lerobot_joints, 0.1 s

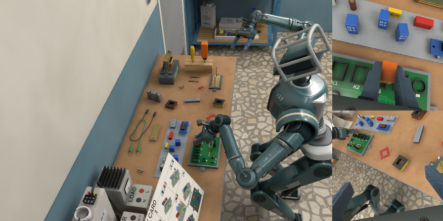R joints 56 116 -37 109 -26 74 -31, 331 -383 302, 42 67 -61, 62 -71 -34, 110. L joints 56 43 -56 121 -144 91 60, 516 172 76, 65 0 -76, -1 -100 0, 20. Torso joints 251. Base. Camera 301 1310 1357, 22 -71 -67, -97 -20 -11
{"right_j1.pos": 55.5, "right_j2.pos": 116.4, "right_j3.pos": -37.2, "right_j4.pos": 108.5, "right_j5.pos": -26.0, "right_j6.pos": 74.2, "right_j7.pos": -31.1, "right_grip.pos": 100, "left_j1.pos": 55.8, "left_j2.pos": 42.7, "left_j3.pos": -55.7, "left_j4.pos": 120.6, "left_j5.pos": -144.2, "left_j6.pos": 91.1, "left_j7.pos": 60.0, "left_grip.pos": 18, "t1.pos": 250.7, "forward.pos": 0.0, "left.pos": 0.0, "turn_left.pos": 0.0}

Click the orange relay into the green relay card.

{"right_j1.pos": 55.6, "right_j2.pos": 116.4, "right_j3.pos": -37.2, "right_j4.pos": 108.6, "right_j5.pos": -26.1, "right_j6.pos": 74.1, "right_j7.pos": -31.1, "right_grip.pos": 100, "left_j1.pos": 53.9, "left_j2.pos": 43.6, "left_j3.pos": -56.3, "left_j4.pos": 121.3, "left_j5.pos": -145.5, "left_j6.pos": 89.8, "left_j7.pos": 60.6, "left_grip.pos": 0, "t1.pos": 250.7, "forward.pos": 0.1, "left.pos": -0.2, "turn_left.pos": 0.0}
